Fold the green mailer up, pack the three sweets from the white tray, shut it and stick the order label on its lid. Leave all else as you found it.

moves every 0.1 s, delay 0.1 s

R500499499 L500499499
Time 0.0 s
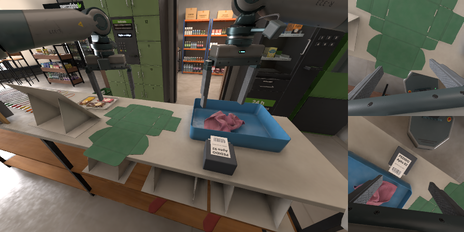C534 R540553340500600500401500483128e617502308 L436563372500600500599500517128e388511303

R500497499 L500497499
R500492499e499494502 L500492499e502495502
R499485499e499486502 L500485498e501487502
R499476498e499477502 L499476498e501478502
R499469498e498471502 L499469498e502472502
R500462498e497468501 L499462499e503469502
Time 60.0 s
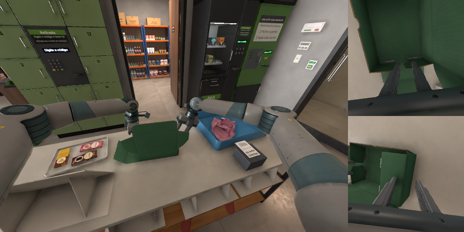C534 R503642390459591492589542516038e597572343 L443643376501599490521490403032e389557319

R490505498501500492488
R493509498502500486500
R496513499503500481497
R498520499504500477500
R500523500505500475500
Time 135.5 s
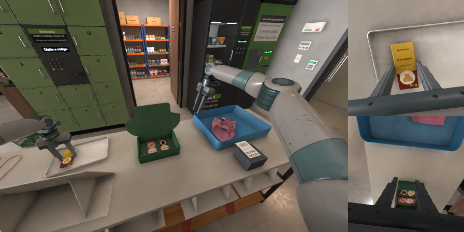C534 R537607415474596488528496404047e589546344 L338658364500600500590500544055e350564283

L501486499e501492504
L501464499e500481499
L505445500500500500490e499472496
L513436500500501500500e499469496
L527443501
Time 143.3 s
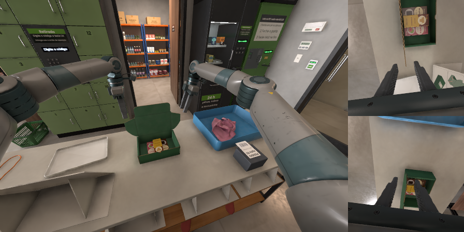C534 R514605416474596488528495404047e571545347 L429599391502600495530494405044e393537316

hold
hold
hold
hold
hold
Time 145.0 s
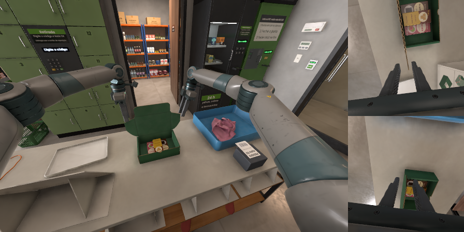C534 R511616414474596488527495404031e573550348 L430609391501600495527495404031e392543317

R492533492 L501519497
R495520494 L501509497
hold
hold
R499501498 L500499499500500500468
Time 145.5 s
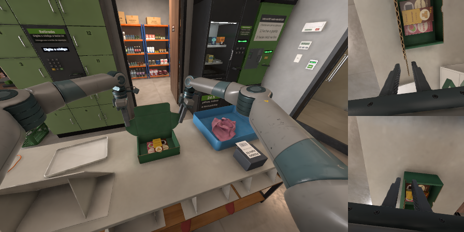C534 R509624412474596488527496404031e573554348 L430615391501600495527495404031e391546317

L500499499
hold
hold
R500499499500500500470 L500499498501499500500
L501499496501494500500
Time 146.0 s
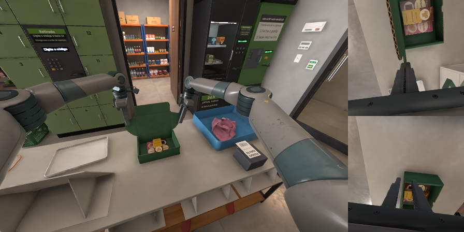C534 R508625412474596488527496404003e573555348 L430615391501600496527495404001e391546317

R500499498500501500500 L502499493501489501500e498497498
R501499494501507500500 L503499491502483501500e496494497
R502499490502515500500 L505499489502479501500
R502499486502521500500 L506499488502476501500
R502499484502525500500 L506499488502474501500
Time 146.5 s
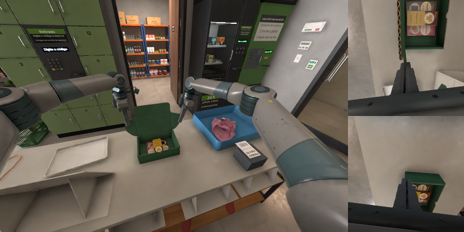C534 R509625410472596495512498401002e580553347 L431615388500600498549498413001e388544316

R501499484501526500500e525490493 L507499488502474500500
R500499483501527500500e522488493 L507499489502474500500
R499499483501527500500e517487494 L508499490501474500500
R498499483501527500500e514486494 L508499490501474500500
R497499484501527500500 L509499491502474500500
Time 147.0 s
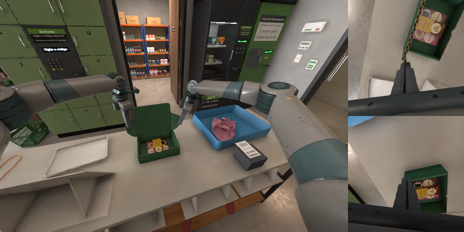C534 R509625405472596506481500402002e590548344 L433615385500600500573500432001e385542314

R496499484501527500500 L509499490502474500500
R495500485501527501500 L510500491503474500500
R494500485502527501500 L510500491503474500500
R494500485502526501500 L511501491505475500500e499495498
R493501485503526502500 L511501490505475500500e499494498
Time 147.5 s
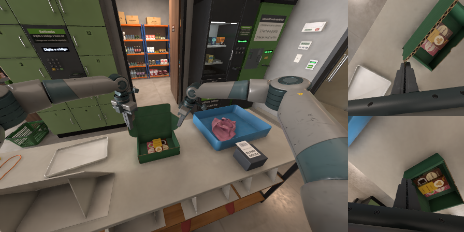C534 R507625400474595519447503415002e594543342 L437615382499600504592503460001e384540313

R493501485504526503500 L512502490506475499500e498493497
R492502485504526503500 L512502490508476499500
R492503485505526504500 L512503490509476499500
R491503485506525505500 L512504490510476499500
R491504485507525506500 L512505490511477499500
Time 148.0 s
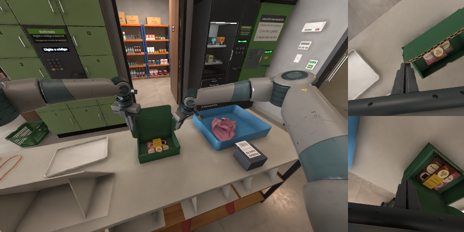C534 R504627395479591536420505441002e594539341 L441616378496599513600505495001e383537311

R491505485508524507500e490502504 L512506489512478498500
R491507486509523507500 L512507488514479498500
R492508486510522508500 L512508488515479499500
R493510487512520509500 L511510487517481499500
R494511488514518510500 L510512487519484500500
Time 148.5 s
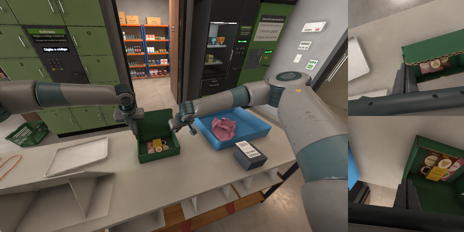C534 R501629391482583552406502465002e591542343 L445619375492596527598503520001e382535310

R496513489517513510500 L508515485522489501500e502504502
R498515490520508509500 L507518484523493503500e503507504
R500517491522504508500 L506520483524497505500
R501517492522502507500e498546504 L505520484523499506500
R500512493516501505500e496534503 L504515488517500504500
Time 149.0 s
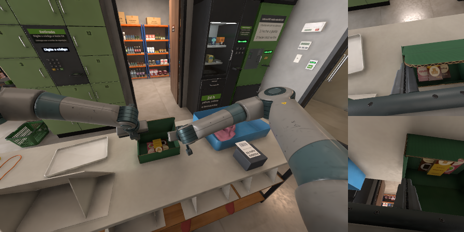C534 R501635388480563575403498475002e591558345 L448625370485583554596499529001e382538311

hold
R499502497
hold
R499499498500500500500
L500500498500500500500
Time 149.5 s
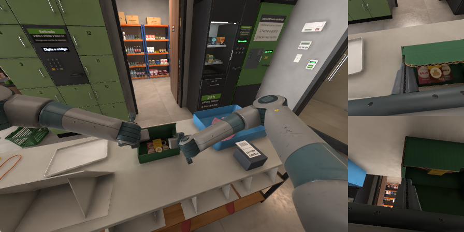C534 R500637387479556580403498476002e590562345 L448627368483578561596498529001e383540312

hold
hold
L500499499
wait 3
L500499499500500500520
hold
hold
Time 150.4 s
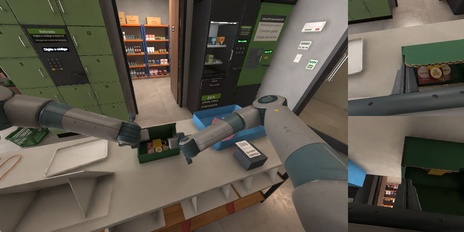C534 R500636387479557580403498476002e590562345 L448627368483578561596498529021e384540312

hold
L500498498
L503485488
L506470475
L493461469500501500500e485471482
L474462470499503501509
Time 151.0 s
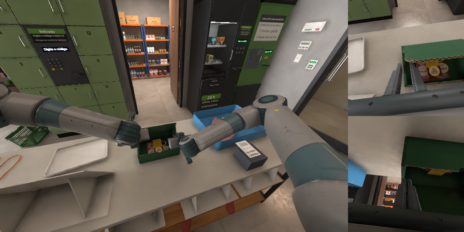C534 R500637387479557580403498476002e590562345 L448619362483578561596498529021e383536311

L463466481495511502500
L464470493490519503515
L473470502487527504500
L484470508485532505508
L495470511484534505500
